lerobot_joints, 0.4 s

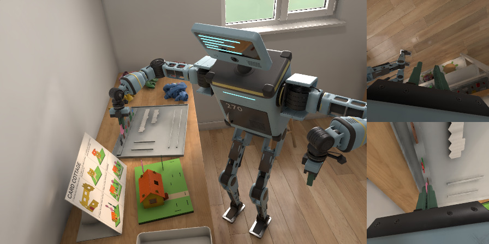R joints 114 92 -99 82 -79 71 -46, 407 -645 86, 18 12 -98, -55 83 0, 1. L joints 125 93 -97 132 -89 92 -51, 331 417 152, 0 0 -100, 100 0 0, 30. Torso joints 417. Base. Camera 1228 554 1036, -62 -54 -57, -60 79 -10
{"right_j1.pos": 114.1, "right_j2.pos": 92.1, "right_j3.pos": -99.0, "right_j4.pos": 81.9, "right_j5.pos": -79.3, "right_j6.pos": 71.1, "right_j7.pos": -46.3, "right_grip.pos": 1, "left_j1.pos": 125.0, "left_j2.pos": 93.0, "left_j3.pos": -96.9, "left_j4.pos": 131.8, "left_j5.pos": -88.9, "left_j6.pos": 92.3, "left_j7.pos": -51.2, "left_grip.pos": 27, "t1.pos": 416.7, "forward.pos": 0.0, "left.pos": 0.0, "turn_left.pos": 0.0}

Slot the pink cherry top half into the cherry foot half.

{"right_j1.pos": 114.5, "right_j2.pos": 92.3, "right_j3.pos": -98.0, "right_j4.pos": 82.2, "right_j5.pos": -79.7, "right_j6.pos": 72.4, "right_j7.pos": -45.5, "right_grip.pos": 0, "left_j1.pos": 125.0, "left_j2.pos": 93.1, "left_j3.pos": -96.9, "left_j4.pos": 131.8, "left_j5.pos": -88.9, "left_j6.pos": 92.3, "left_j7.pos": -51.2, "left_grip.pos": 27, "t1.pos": 416.8, "forward.pos": 0.0, "left.pos": 0.0, "turn_left.pos": 0.0}
